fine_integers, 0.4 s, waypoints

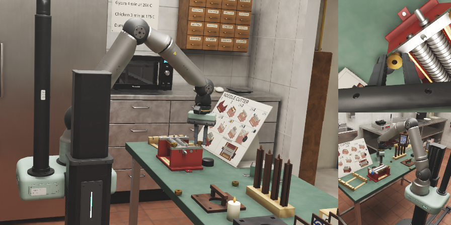R 13 -487 965, 0 0 -100, 59 81 0, 23. Camera -1562 329 1407, 90 -38 -18, -38 -92 7
1325,-48721,96523,-9801,-29830,42,2323

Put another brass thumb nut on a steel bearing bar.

1331,-48714,96531,-22124,-22263,23,0
